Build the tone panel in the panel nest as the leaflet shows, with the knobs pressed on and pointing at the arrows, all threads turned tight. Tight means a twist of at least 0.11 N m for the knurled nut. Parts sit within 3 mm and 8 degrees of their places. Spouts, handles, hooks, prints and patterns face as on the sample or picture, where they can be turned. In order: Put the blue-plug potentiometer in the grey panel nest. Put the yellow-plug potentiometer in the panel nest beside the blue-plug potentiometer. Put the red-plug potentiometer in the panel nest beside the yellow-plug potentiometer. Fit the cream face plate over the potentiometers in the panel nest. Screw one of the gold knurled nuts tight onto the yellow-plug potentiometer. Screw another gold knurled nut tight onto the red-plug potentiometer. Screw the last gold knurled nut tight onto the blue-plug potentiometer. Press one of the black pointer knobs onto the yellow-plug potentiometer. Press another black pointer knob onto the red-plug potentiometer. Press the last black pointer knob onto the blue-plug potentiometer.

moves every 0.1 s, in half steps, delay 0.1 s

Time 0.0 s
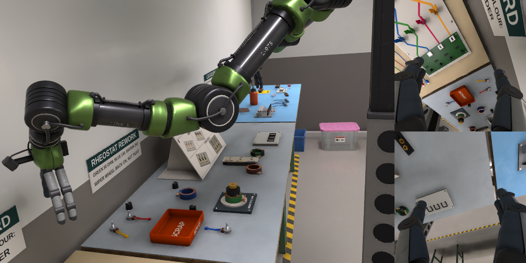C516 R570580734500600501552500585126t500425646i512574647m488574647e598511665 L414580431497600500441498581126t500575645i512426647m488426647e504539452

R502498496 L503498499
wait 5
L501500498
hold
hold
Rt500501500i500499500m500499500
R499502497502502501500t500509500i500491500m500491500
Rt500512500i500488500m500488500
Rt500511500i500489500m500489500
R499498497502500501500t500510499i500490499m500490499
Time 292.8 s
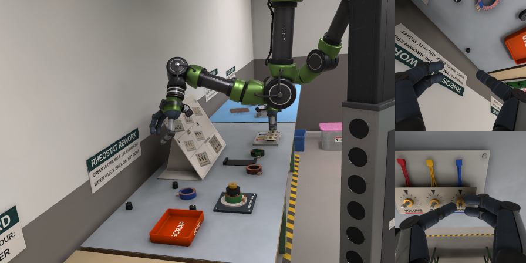C516 R585630694500600501510499599012t500485629i512514631m488514630e631541643 L459581542450587501538523410056t500537634i512464636m488464636e562551541

R503496499499354497500
R503498499499354497500
R503498499499354497500
R503498499499352497500
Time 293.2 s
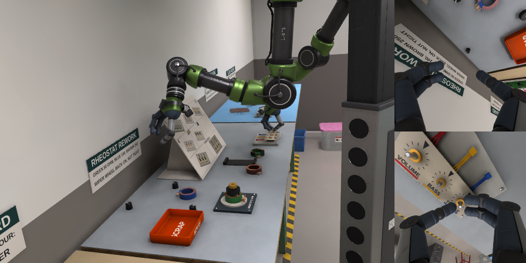C516 R585630695500600501431499572012t500485629i512514631m488514630e623536647 L459581542450587501538523410056t500537634i512464636m488464636e562551541

R503498499499352497500
R503498499501352498500
R503498499501354498500
R504498500501354498500
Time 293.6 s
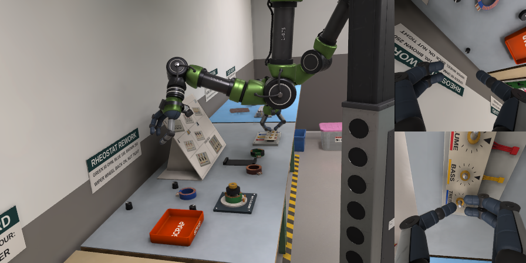C516 R585630695500600500401500483012t500485629i512514631m488514630e625542635 L459581542450587501538523410056t500537634i512464636m488464636e562551541

R504498500501354498500
R503500499500352500500
R503500499500352500500
R500500500500352500500
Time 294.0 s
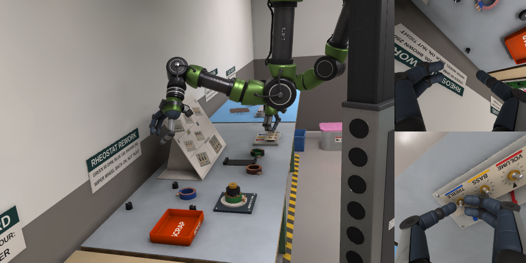C516 R585630695500600499440500420012t500485629i512514631m488514630e633546626 L459581542450587501538523410056t500537634i512464636m488464636e562551541

R500502500502356501500
R500502500501370503500
R502504501503386504500
R502504501501402503500
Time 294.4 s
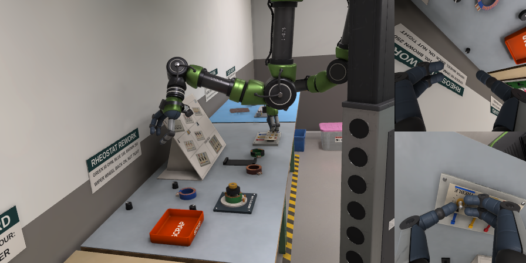C516 R585631695501600499526499403012t500485629i512514631m488514630e645550617 L459581542450587501538523410056t500537634i512464636m488464636e562551541

R502506501501434503500
R502504501501466503500
hold
hold
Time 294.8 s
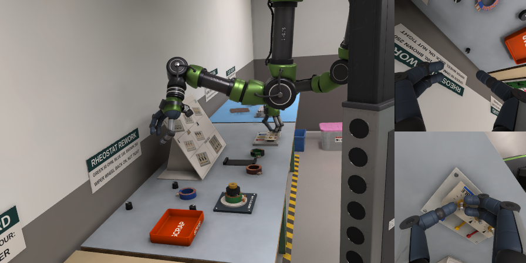C516 R585631695500600500553500415012t500485629i512514631m488514630e646550616 L459581542450587501538523410056t500537634i512464636m488464636e562551541

hold
Rt500504500i500495499m500496500
Rt500505500m500495500
Rt500505500i500495500m500495500
R500500500t500505500i500495500m500495500
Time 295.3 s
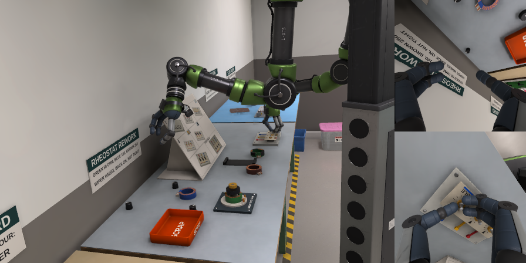C516 R585632695500600500553500415004t500489630i512510630m488510631e646550616 L459581542450587501538523410056t500537634i512464636m488464636e562551541

Rt500499500i500495500m500495500
Rt500499500i500500499m500495500
Rt500503498i500499498m500499498
Rt500506497i500498498m500499498
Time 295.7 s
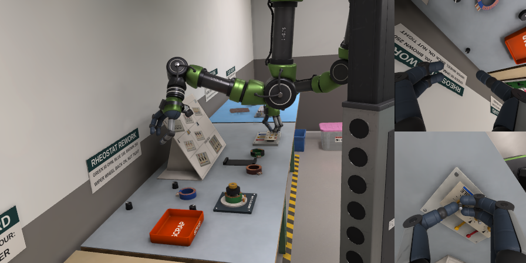C516 R584631695500600500553500415002t500489630i512509630m488507631e646550616 L459581542450587501538523410056t500537634i512464636m488464636e562551541

hold
Rt500503499
Rm500498499
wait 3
R504502497500504500500
R504502497500532500500
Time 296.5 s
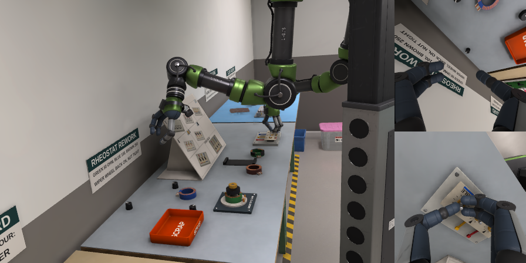C516 R584631695500600500553500415000t500491629i512509631m488508631e646550616 L459581542450587501538523410056t500537634i512464636m488464636e562551541

R504502497500564500500
R503502499500592500500
R503502499500614500500
R504502500501630498500
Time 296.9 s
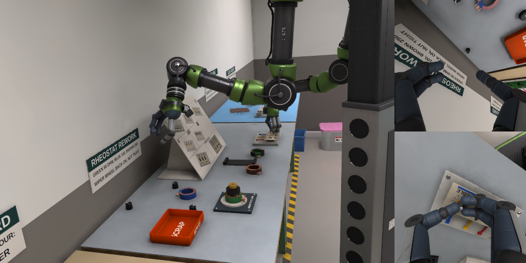C516 R585631695500600500519500402000t500491628i512509631m488508631e645550617 L459581542450587501538523410056t500537634i512464636m488464636e562551541

R504502500503640499500
R503502499503646499500
R503502499503648499500
R503502499501650498500
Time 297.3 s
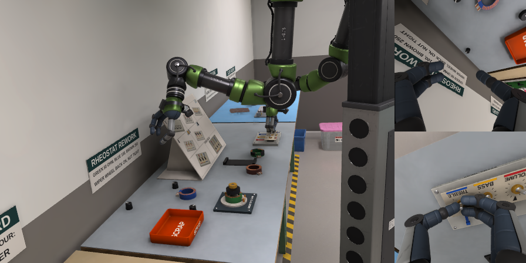C516 R585631695499600500442500419000t500491628i512509631m488508631e636548623 L459581542450587501538523410056t500537634i512464636m488464636e562551541

R505502498499648497500
R505502498498648499500
R505502498498648499500
R505502498498650499500
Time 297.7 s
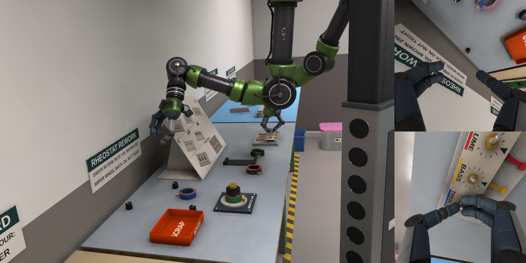C516 R585631695499600501400499492000t500491628i512509630m488508631e625542635 L459581542450587501538523410056t500537634i512464636m488464636e562551541

R505502498498650499500
R504502497498650499500
R504502497498648499500
R504502497497648501500
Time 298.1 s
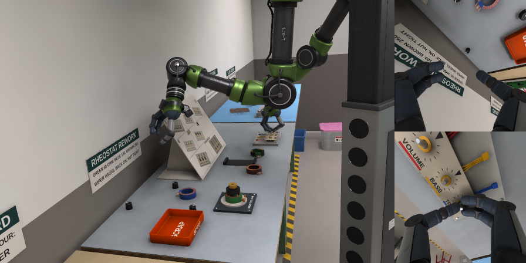C516 R585632694500600501430499571000t500492628i512509630m488508631e621536646 L459581542450587501538523410056t500537634i512464636m488464636e562551541

R504502497499648502500
R503502499499650502500
R503502499499650502500
R503502499499650502500
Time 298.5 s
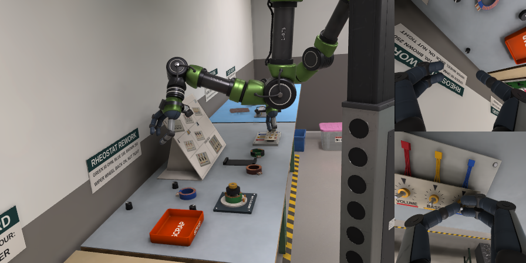C516 R584632694501600501508499600000t500491628i512509631m488508631e627538646 L459581542450587501538523410056t500537634i512464636m488464636e562551541

R503502499499648502500
R503502499501648503500
R503502499501648503500
R503502499501650503500
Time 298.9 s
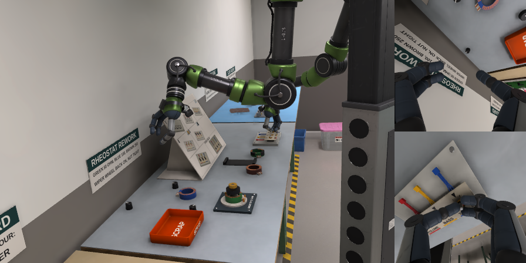C516 R584632694502600501587498549000t500491628i512509631m488508631e640546632 L459581542450587501538523410056t500537634i512464636m488464636e562551541

R502502501501648503500
R502502501501644503500
R502502501503630504500
R502502501503618504500
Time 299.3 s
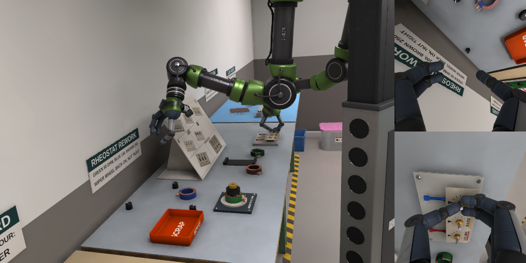C516 R584631695501600500595498468000t500491628i512509631m488509631e645550620 L459581542450587501538523410056t500537634i512464636m488464636e562551541

R502502501504602502500
R502502501504570502500
hold
hold
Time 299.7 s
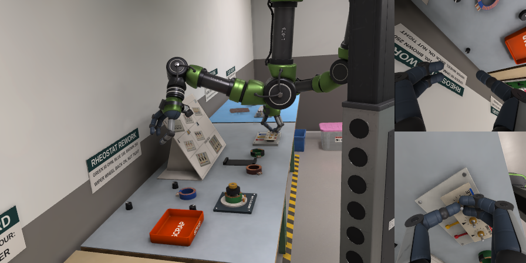C516 R585632695501600500572500430000t500492628i512507630m488511632e647550617 L459581542450587501538523410056t500537634i512464636m488464636e562551541

R501502498500504500500
hold
hold
hold
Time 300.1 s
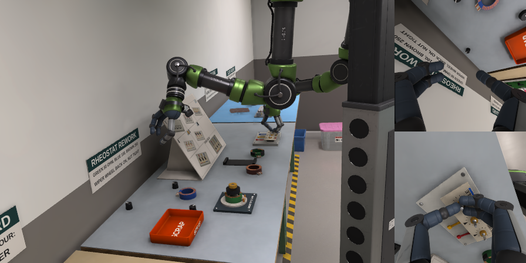C516 R584632695500600500569500428000t500492628i512506630m488511632e647550616 L459581542450587501538523410056t500537634i512464636m488464636e562551541

R503498499m500496498
R503496499500494500500t500501500m500499499
R504494497500468500500t500499500i500501500m500501500
R502492496500436500500t500498500i500502500m500502500
R502492496500410500500t500496500i500504500m500504500
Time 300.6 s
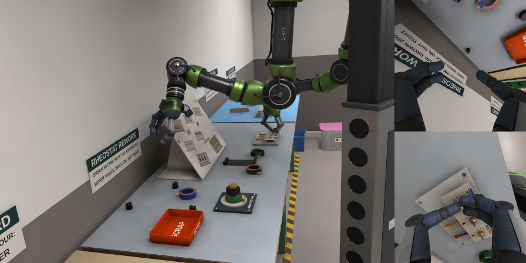C516 R585631695501600500576500435001t500491628i512507630m488511631e647550616 L459581542450587501538523410056t500537634i512464636m488464636e562551541

R501492498500390500500t500496500i500505500m500505500
R500492500499376502500t500496500m500503500
R499496502499368502500t500498500
R500500500499366502500i500502500
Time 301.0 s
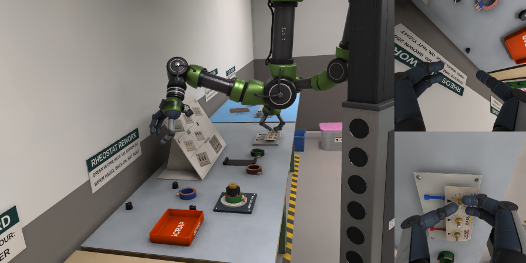C516 R585630694501600500600499504010t500487628i512512630m488515632e644549624 L459581542450587501538523410056t500537634i512464636m488464636e562551541

R500504500499366502500t500499500i500502500m500499499
R501506498499382502500t500499501
R501506498498422499500i500501501
R502506496498462499500t500499501
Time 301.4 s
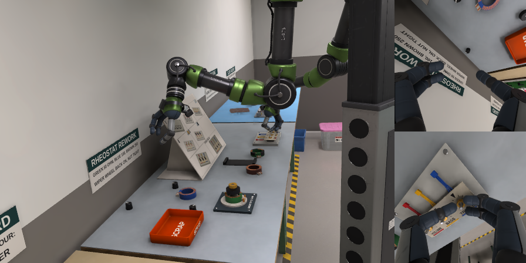C516 R584631694500600501575500567011t500486629i512513630m488515631e638545635 L459581542450587501538523410056t500537634i512464636m488464636e562551541

hold
hold
hold
hold
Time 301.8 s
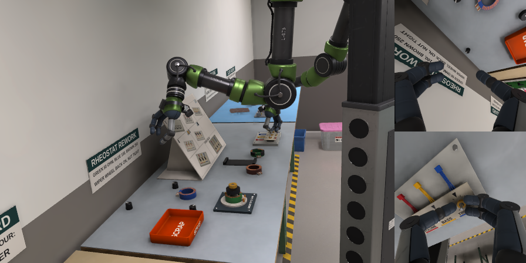C516 R585632694500600500571500570012t500485629i512514631m488515631e637545636 L459581542450587501538523410056t500537634i512464636m488464636e562551541

hold
hold
R502498501
R502498501
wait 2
Rt500503500i500497500m500497500
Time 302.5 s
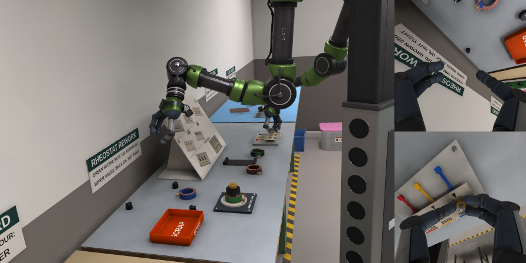C516 R585632694500600500571500570012t500485629i512514631m488515631e637544637 L459581542450587501538523410056t500537634i512464636m488464636e562551541

R501500498t500505500i500495500m500495500
Rt500505500i500495500m500495500
Rt500503500i500495500m500495500
Rt500499500i500495500m500499500
Rt500503498i500498499m500497498
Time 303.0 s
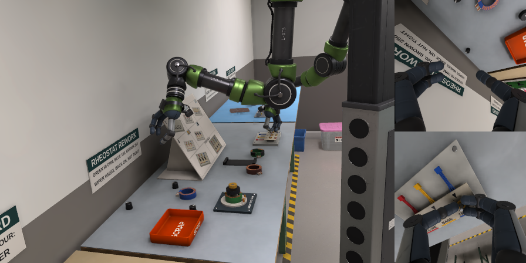C516 R584632694500600500571500570004t500489630i512509631m488511631e637544637 L459581542450587501538523410056t500537634i512464636m488464636e562551541

Rt500509494i500496496m500494496
Rt500506497i500498498m500496498
R502500496t500503499m500497498
R504502497
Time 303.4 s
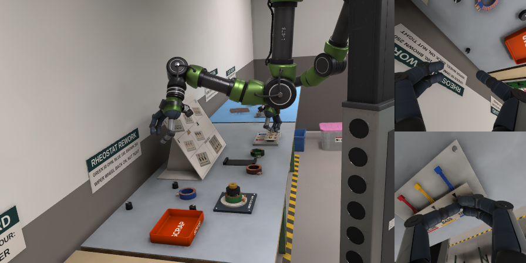C516 R584632694500600500571500570000t500492628i512506629m488511631e637544637 L459581542450587501538523410056t500537634i512464636m488464636e562551541

Rt500503499i500499500m500495497
hold
Rt500504498i500498499
Rm500493496
R503502499499502502500t500505498i500498499
R503502499499504502500
R503502499500508500500
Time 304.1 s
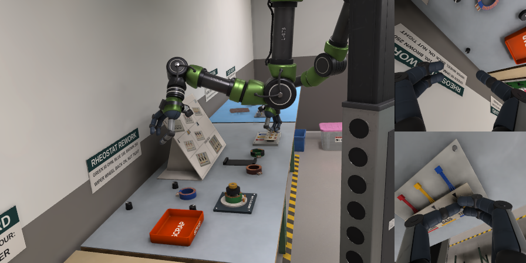C516 R584632694500600500571500570000t500492628i512504628m488511631e637544637 L459581542450587501538523410056t500537634i512464636m488464636e562551541

R503504499500514500500t500506497i500498499m500491496
R503504499500518500500
R503504499502518501500t500507496i500497499m500490495
R503504499500518500500t500508495i500497498
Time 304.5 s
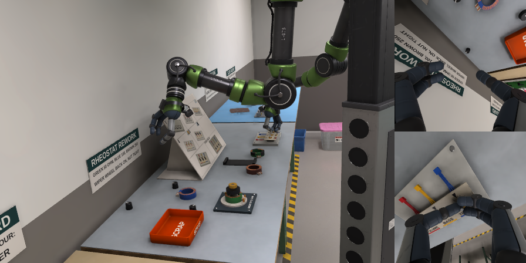C516 R584632694500600500576500565000t500492628i512504628m488510631e638545636 L459581542450587501538523410056t500537634i512464636m488464636e562551541

R503504499500518500500i500496498
R503504499500520500500t500509495
R503502499500518500500
R503502499500516500500t500510494i500495497m500490494
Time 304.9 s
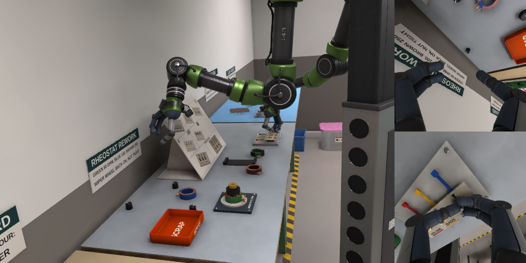C516 R584632694500600500582500557000t500492628i512504628m488510631e639546634 L459581542450587501538523410056t500537634i512464636m488464636e562551541

R503504499500512500500
Rt500511493i500494497m500488494
R503504499500506500500
R503504499500506500500
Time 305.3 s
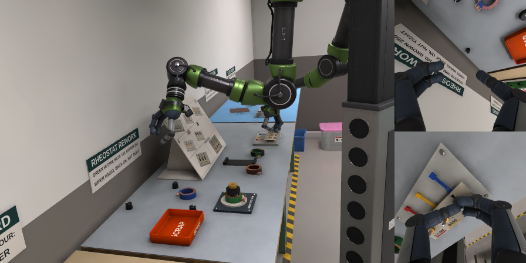C516 R584632694500600500586500551000t500493628i512504628m488510631e639546633 L459581542450587501538523410056t500537634i512464636m488464636e562551541

R503504499500508500500t500512492i500493496m500487493
R503504499500508500500
R503504499500508500500t500513491i500492495m500487492
hold
